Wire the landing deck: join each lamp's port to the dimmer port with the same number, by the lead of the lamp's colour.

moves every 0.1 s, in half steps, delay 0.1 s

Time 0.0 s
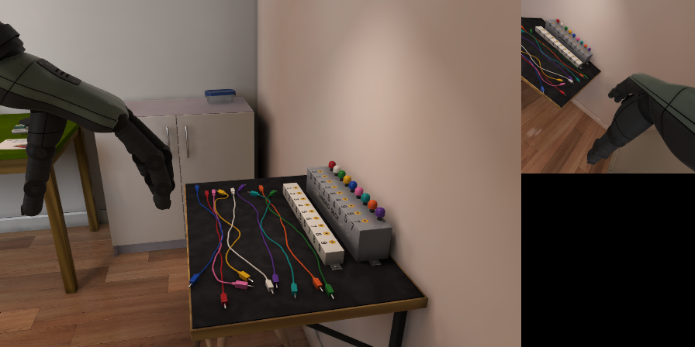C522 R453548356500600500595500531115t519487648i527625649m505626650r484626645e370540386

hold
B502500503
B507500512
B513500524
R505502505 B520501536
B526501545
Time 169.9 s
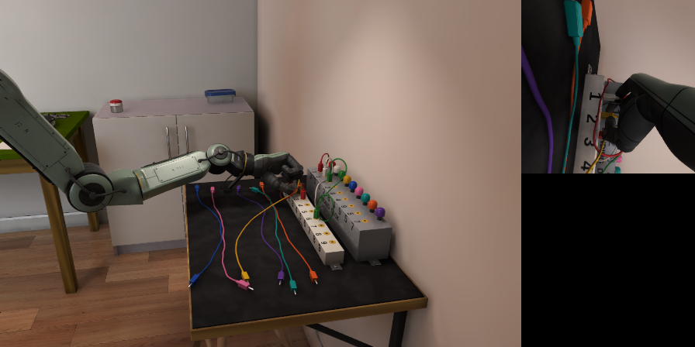C522 R530619517578548460555478581000t517544627i525568633m508554575r486552568e398595467

R498516501t508520490i505478485
R498500501t507512494i503486490m500499504r500498503
R499498502t505500499i500500496m499501508r500497508
R497500503t504493501i499508498m499499512r500499508
Rt502492502i496510499m500499509r500499507
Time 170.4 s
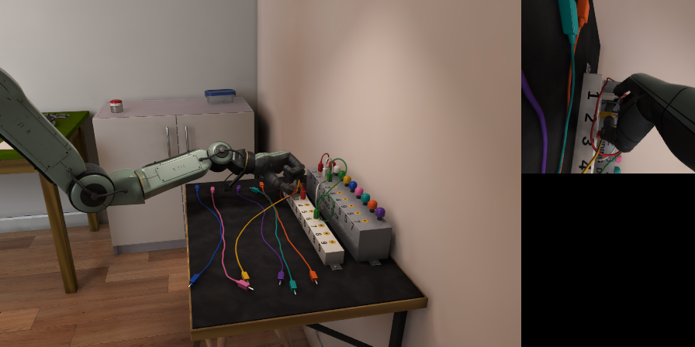C522 R530618516577549460555479581000t521543627i526569631m508554581r486549573e398595467

R497498503t502492502i498509500m500499507r500499505
R499482502i499503500m500500505
R499466502
R499456502t500501499i500498500
R498456499t499502499i500499500m500500499
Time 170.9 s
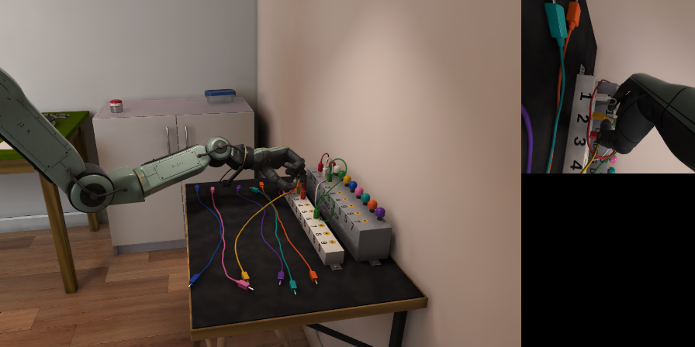C522 R530613517578548460555480581012t523534629i524578630m508552592r486548579e398595467

R493460502m500500498
R486464507
R474468514
R463474515500502500500
R458482493501508502500
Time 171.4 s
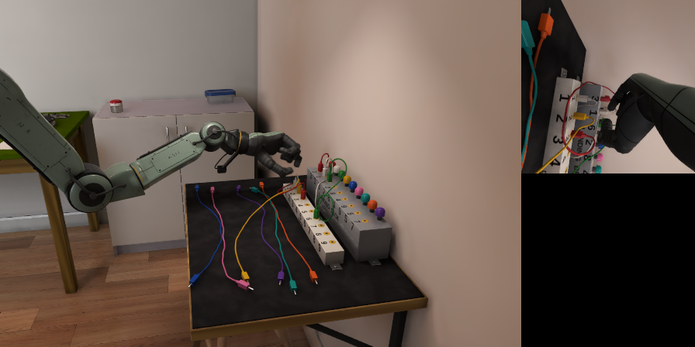C522 R525603519578548460555480581010t522536629i524577631m508552590r486548579e397596468

R460488462501514504500
R465496430502518507500
R468502411502524507500
R469504400502526509500
R467504400502526509500
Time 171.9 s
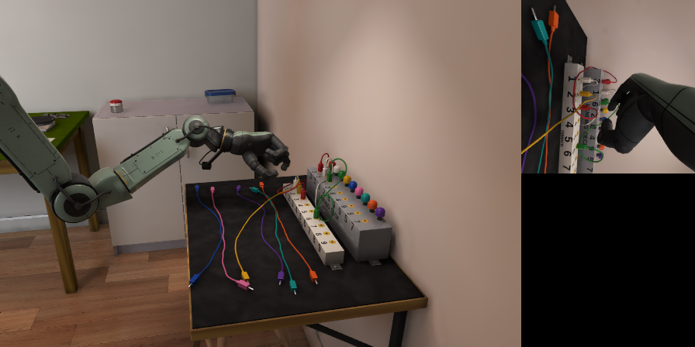C522 R514601503568553449568481571010t522536629i524577631m508552590r486548579e389600463

R468506402502528509500
R470510403504528509500
R471514407502526509500
R471518407502526509500
R471522409502526509500
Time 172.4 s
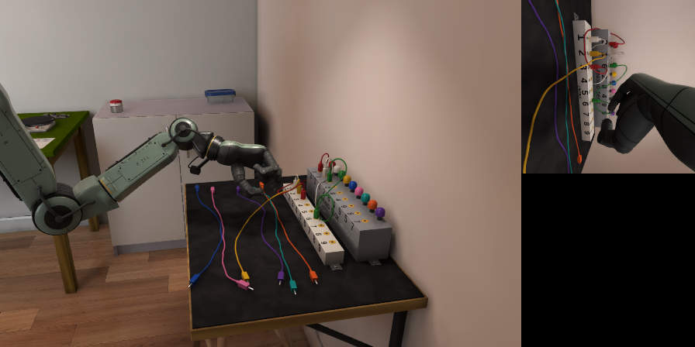C522 R504604477550560437584485553010t522536629i524577631m508552590r486548579e383603456

R472524412502524509500
R473528414502524509500
R473528416502524507500
R473530416502524507500
R475532417502524509500
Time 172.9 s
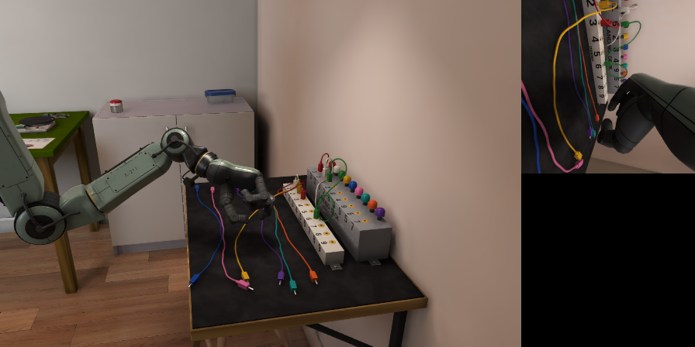C522 R496612452530565430594491532010t522536629i524577631m508552590r486548579e377605449

R475532417502524509500
R475528423500522506500
R483516454499512504500
R495504486499504502500
hold
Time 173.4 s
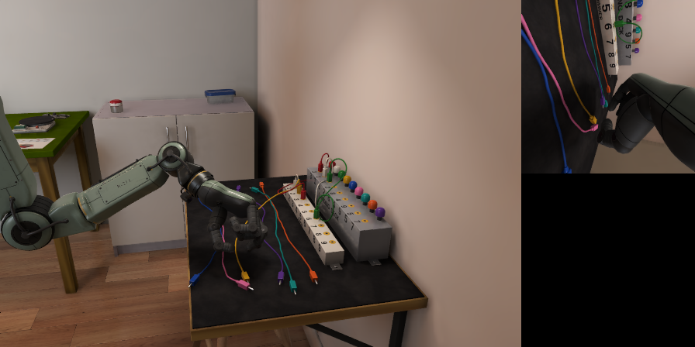C522 R489618434514567427599496516010t522536629i524577631m508552590r486548579e374606445

R501500502
hold
hold
R505514483500502500500
R509530465500504500500
R512534464500504500500
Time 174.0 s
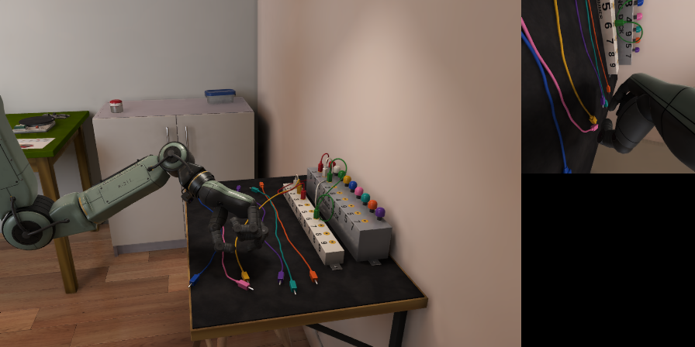C522 R490621432513567427599496514010t522536629i524577631m508552590r486548579e374606445

R510528472
R505522483
R502520494
R501518498
R501518498
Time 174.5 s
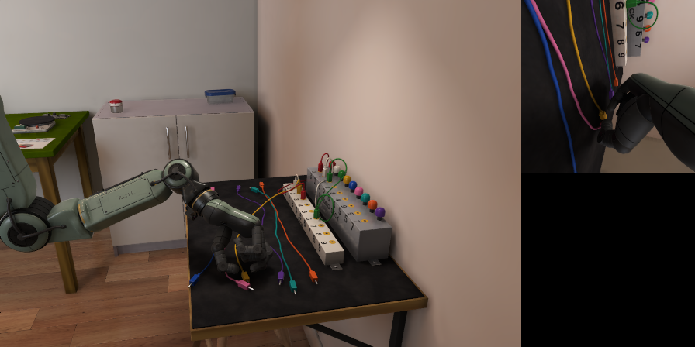C522 R492627426512567427599496513010t522536629i524577631m508552590r486548579e373607444

R501512498
hold
hold
hold
Rt500502500i500497500
Rt500503500i500495500
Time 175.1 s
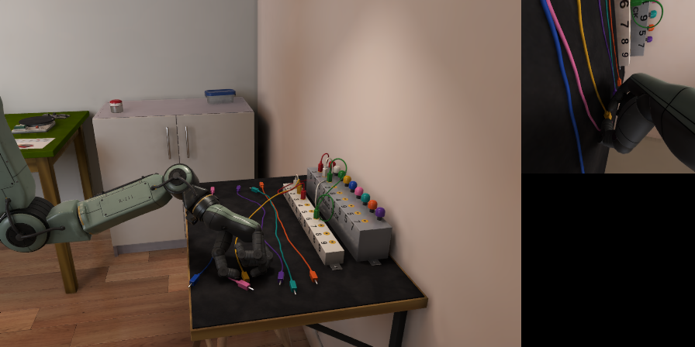C522 R492630426512567427599496513009t522536628i524577631m508552590r486548579e373607444

Rt500503500
Rt501503500i501495500
Ri501495500
Rt500502500i500495500
Rt500503500i501495500
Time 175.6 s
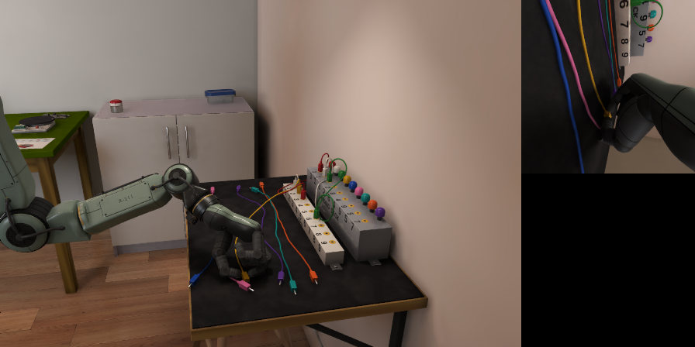C522 R492630426512567427599496513003t522540628i524571631m508552590r486548579e373607444

Rt500499500i500499499
Rt501508496i502491495m500500498r500500499
Rt502515492i503484490m500499496r500500496
Rt502521489i504480488
Rm500500496r500500496
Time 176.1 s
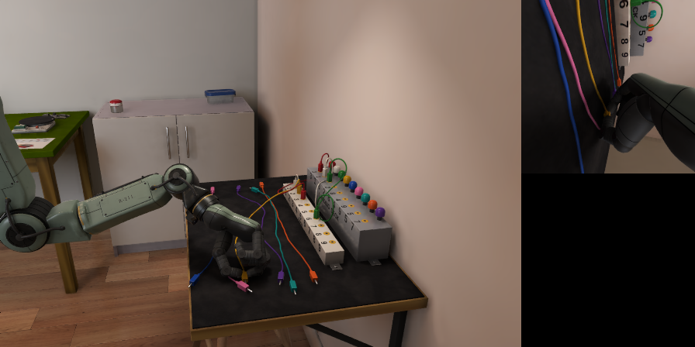C522 R492629426512567427599496513000t523542627i525568630m508552588r486548578e373607444

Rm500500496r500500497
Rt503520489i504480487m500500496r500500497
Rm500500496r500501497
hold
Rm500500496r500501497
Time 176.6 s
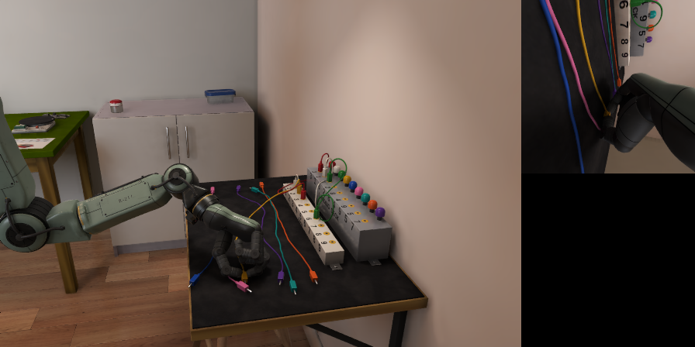C522 R492630426512567427599496513000t522542628i524568631m508552582r486549572e373607444

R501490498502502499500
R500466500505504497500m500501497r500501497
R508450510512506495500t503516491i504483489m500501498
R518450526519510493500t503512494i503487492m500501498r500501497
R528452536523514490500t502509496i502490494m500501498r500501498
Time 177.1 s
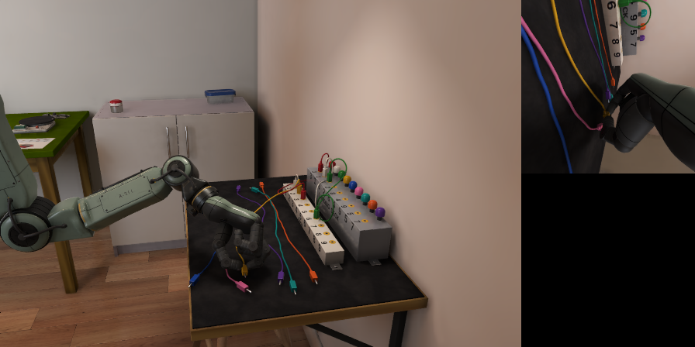C522 R492623427512570430599493510000t521542628i524568631m508552577r486550568e375606444

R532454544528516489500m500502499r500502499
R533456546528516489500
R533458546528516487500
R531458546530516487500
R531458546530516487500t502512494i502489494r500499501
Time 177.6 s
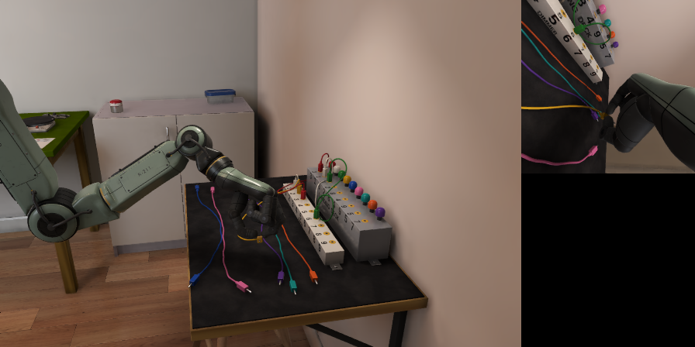C522 R502611441512586451598481490000t522542629i525567631m508555575r486552566e391602449

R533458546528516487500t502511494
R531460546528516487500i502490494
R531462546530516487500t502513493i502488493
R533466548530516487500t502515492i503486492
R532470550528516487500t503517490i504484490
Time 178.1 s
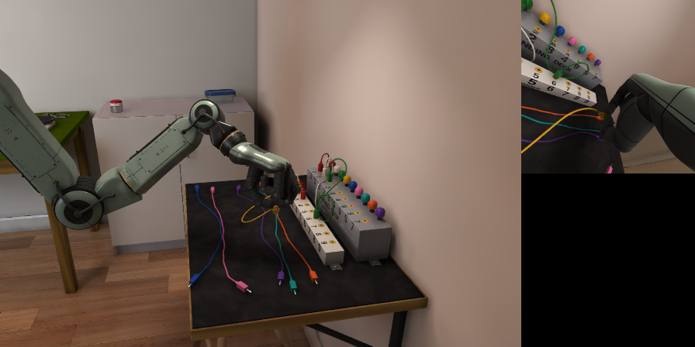C522 R510601453516595472592475471000t522542629i525567631m508555575r486551567e400597453

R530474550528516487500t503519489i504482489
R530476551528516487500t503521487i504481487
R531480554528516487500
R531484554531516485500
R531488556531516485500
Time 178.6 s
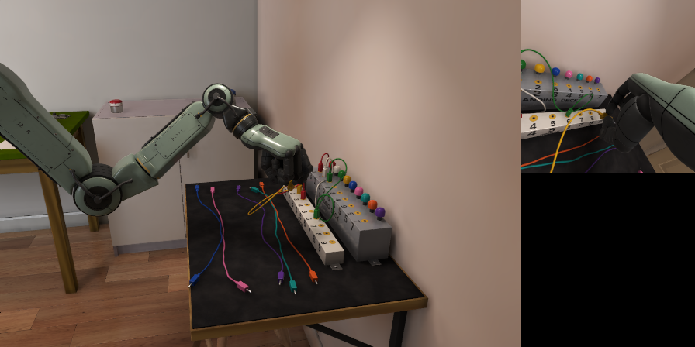C522 R519594469526596495583475450000t522542629i525567631m508555575r486551567e408592459

R531490556528516487500
R530494558528514487500
R531496560528514487500
R532498558528516487500
R530498558531516485500
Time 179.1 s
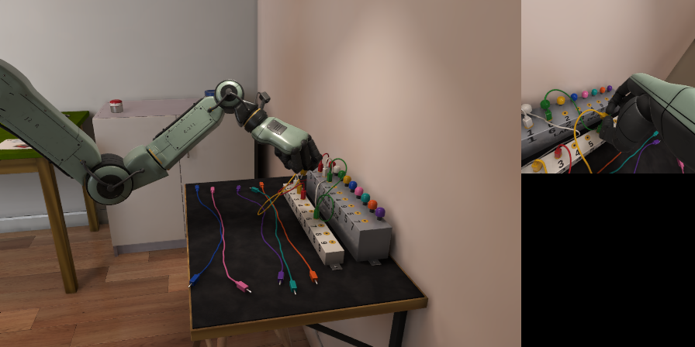C522 R528591486539591517571483432000t522542628i525567631m508555575r486551567e413588464

R530500558531516485500
R537502547526514488500
R548504536523512490500
R557510519519512491500
R563514504515510492500
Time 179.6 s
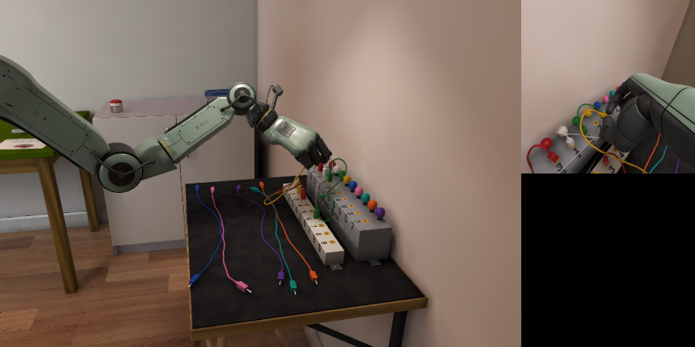C522 R540591501552579533559495419000t522542628i525567631m508555575r486551567e417583470

R552522498512506495500
R530534498507502498500
R511542497
R503544497
R499536498t503519489i503482489
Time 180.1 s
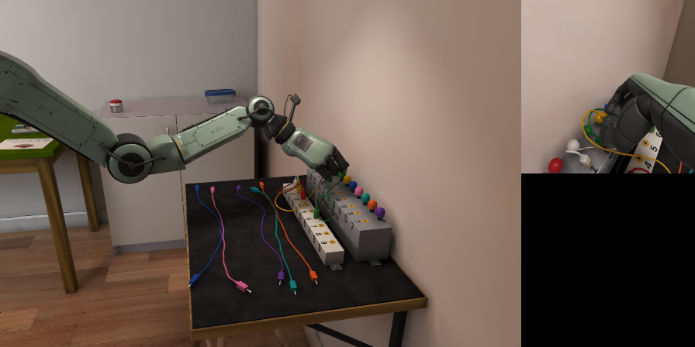C522 R551599502557573537554500416000t522542628i525567631m508555575r486551567e422578470

Rt502515491i502486491m500500499r500501499
Rt501511494i501490494r500501498
R500498500t501509495i500491495r500501499
hold
Rm500500501r500500501
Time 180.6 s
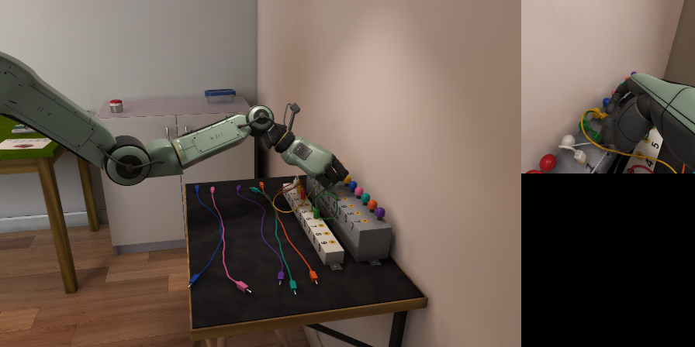C522 R551603502557573537554500416000t521542628i525567631m508555574r486552566e422579470

hold
hold
hold
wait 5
R500478500
R500454500
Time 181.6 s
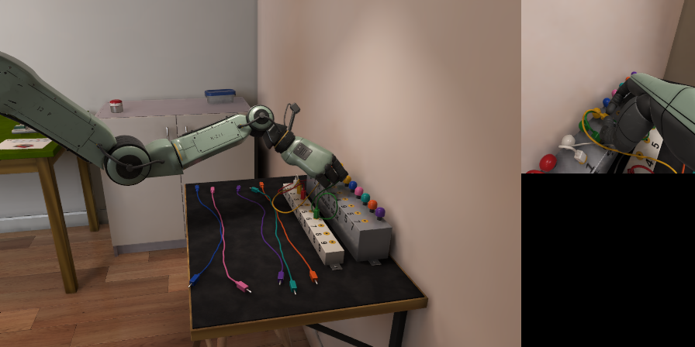C522 R551603502557573537554500416000t522542628i525567631m508555575r486552567e422579470

R494446500t502510495i502490494
R482452499498496501500t502509495i502491494
R455458498493490502500
R426464497488486505500t502511495i502489494r500499501
R412470497486482507500t502513493i502487492
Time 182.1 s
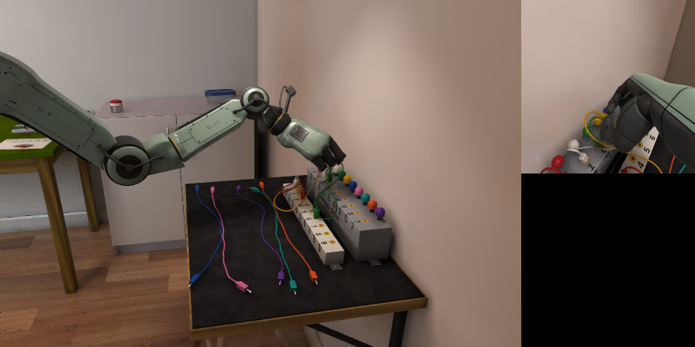C522 R546591501555575537557498418000t522542628i525567631m508555575r486552567e420580470

R407472498486480507500t502515492i502485491
R413482499483478508500t502517490i501483489
R423494500481476509500t503519489i502482488
R436510499481474509500t504521488i505480486
R446522500481472509500
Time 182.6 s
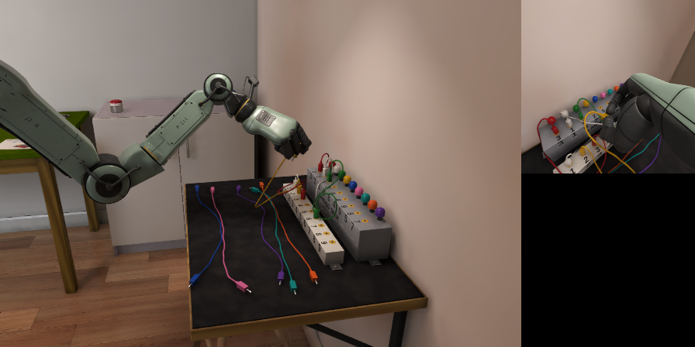C522 R522585500543583534572490431000t521542628i524567632m508555575r486552568e408590467

R456532501478472511500
R463540500478472511500t503520488i504481487
R467544501478470511500t503516491i503485490r500501499
R467544501478470511500t502511494i502488493m500500499r500501498
R467542501479472509500t501509495i501491494
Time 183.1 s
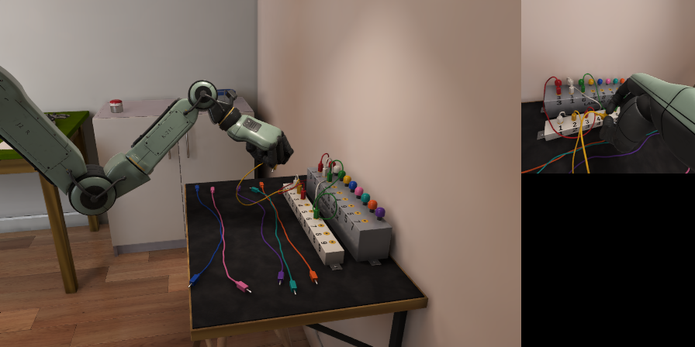C522 R508595500527593526589486456000t522543628i526567632m508555575r486552567e401595463

R467544501479472509500r500499500
R466544503478472511500m500500501r500500501
R467544501478472511500
R467544501479470509500
R465544501479470509500
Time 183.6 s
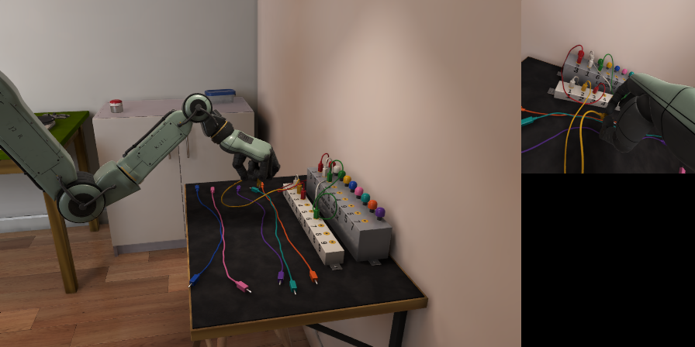C522 R498607500513599511598489485000t522542628i526567631m508555575r486552567e395598460

R466544503478472511500
R466544503478472511500
R472544497481476509500
R480540488486482507500
R491536479493488504500
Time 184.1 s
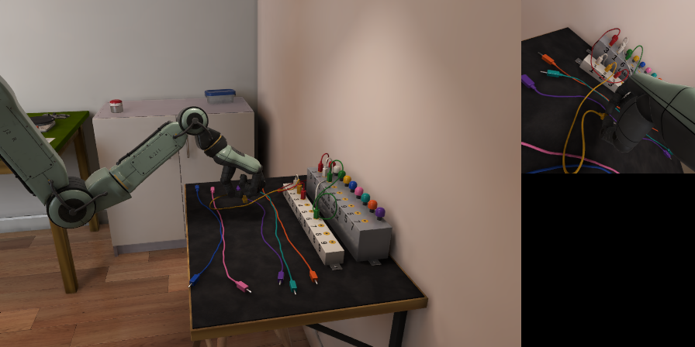C522 R488621499503600491599498515000t522542628i526567631m508555575r486552567e389601458

R502534469498494501500
R507528475
R503524490i501490494r500499500
R501514498i501491494
hold
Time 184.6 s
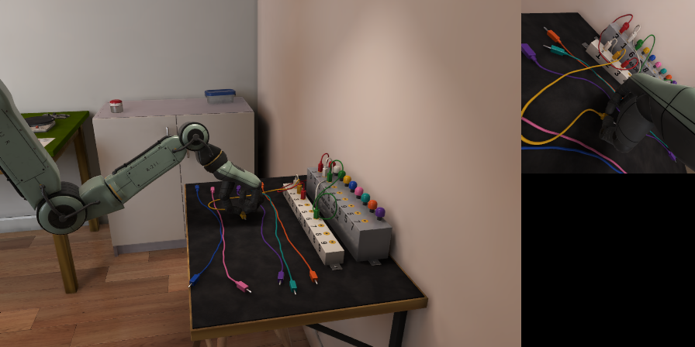C522 R488628494502599489598500519000t522542628i525567631m508555575r486552567e386602455

hold
R500500500
hold
Rt501506497i501494497
Rt500501500i500499500
Rt500499500i500501500
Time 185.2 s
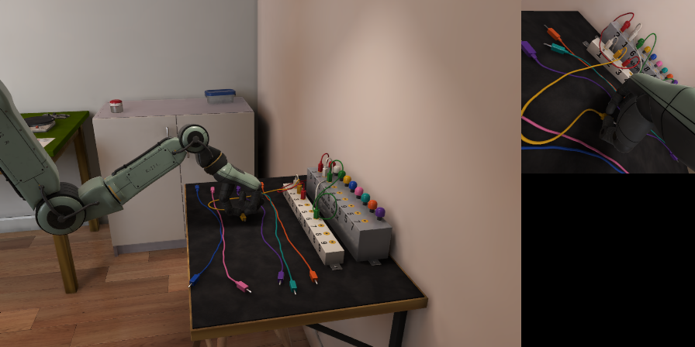C522 R488629494502599489598500519000t522542628i525567631m508555575r486551567e386603455

hold
Rt500498500i500502500
Rt500496500i499505500m500499505r500498505
Rt501493500i499508499m500499507r500499506
Rt501495500m500500507r500500508
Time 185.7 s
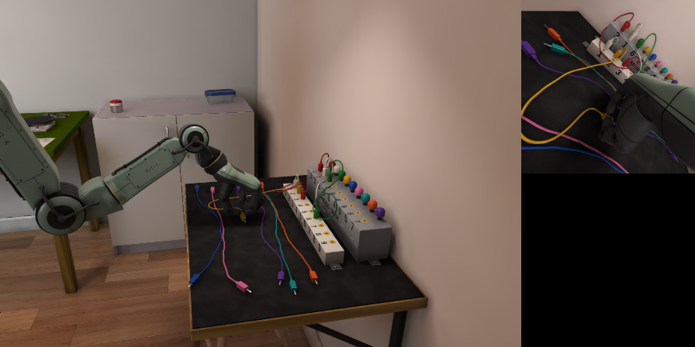C522 R488629494502599489598500519003t522540628i525570631m508554577r486551568e386603455

Rt500498501m500500507r500499507
Rm500499506
Rt500501500m500499505r500498504
Rm500499503
hold
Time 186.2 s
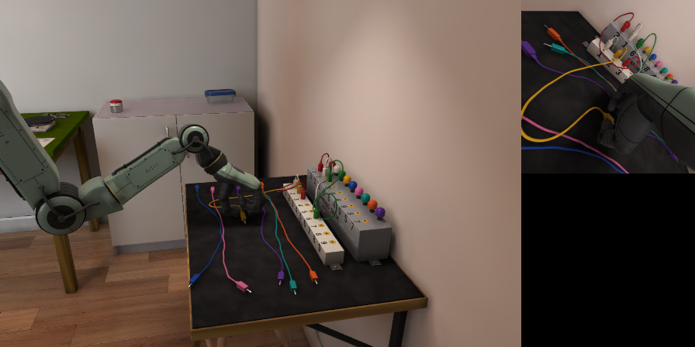C522 R488629494502599489598500519010t522536629i524576630m508553588r486549578e386603455

hold
R500494500
R500480500
R498468506
R495466519
R490468537
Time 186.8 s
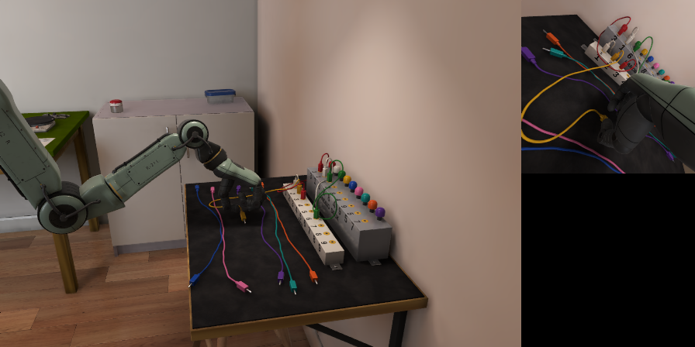C522 R488625494503599489598499519009t522536629i524576630m508552589r486548580e387602455

R485468550
R485472548
R491486527
R498496506
hold
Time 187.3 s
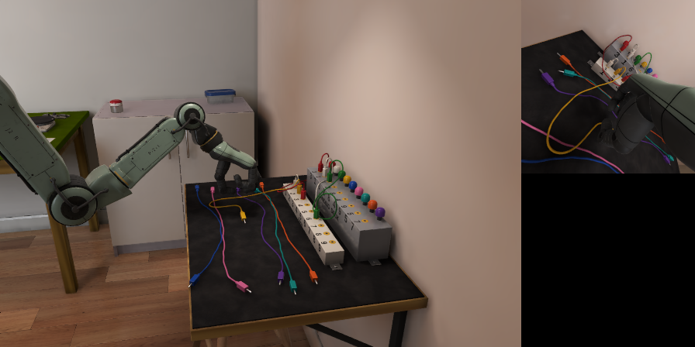C522 R485618505503599489598499519009t522536629i524576630m508552589r486548580e390600461

hold
R502502501486504498500
R504502501472506497500
R504502501468506496500
R504502499469506494500
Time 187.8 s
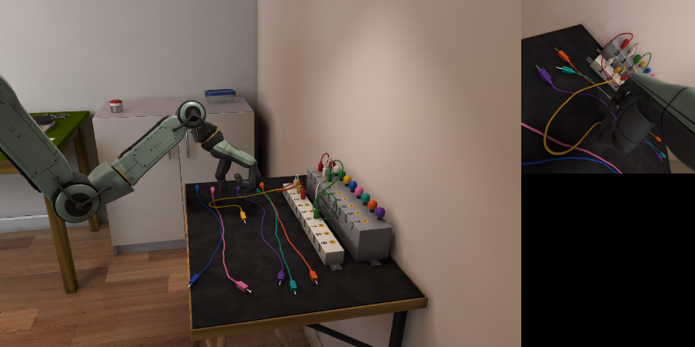C522 R486618504503598479599500517009t522536629i524576630m508552589r486548580e391599464

R504502499471506494500
R502504501470506496500
R504504501468506496500
R504504499469506494500
R504504499471506494500
